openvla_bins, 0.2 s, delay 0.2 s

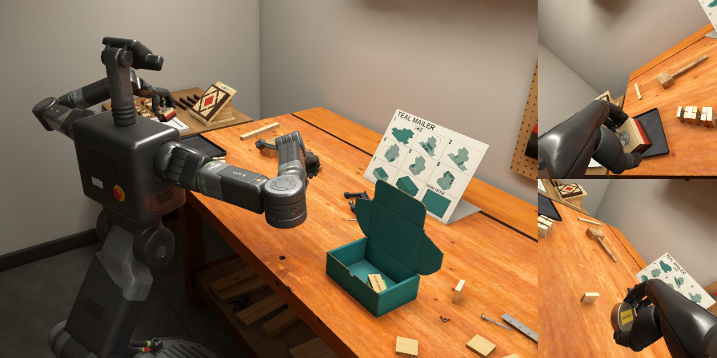R 98 1 1580, 6 80 60, 39 -57 72, 47, tips 15 15 125, 21 77 126, 4 77 126, -13 72 121, -28 73 109. L -399 -258 1943, 16 76 63, -60 58 -56, 45, tips 15 -13 124, 21 -73 125, 4 -73 125, -12 -73 122, -28 -69 110. Base. Camera 934, 0 -89 -46

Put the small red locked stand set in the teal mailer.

129 128 128 128 128 128 85 128 128 128 128 128 128 128 128 128 128 128 128 128 128 128 129 128 127 128 128 128 81 128 128 128 128 128 128 128 128 128 128 128 128 128 128 128 111 82 118
